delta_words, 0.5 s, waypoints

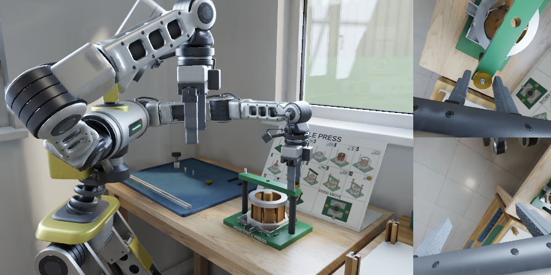R -21 131 638, 0 100 0, 11 0 99, 110. L 249 355 941, 0 100 0, 54 0 84, 38. Base. Camera 535, 0 22 98, 100 2 0

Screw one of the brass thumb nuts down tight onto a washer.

L ccw 61 B500500500
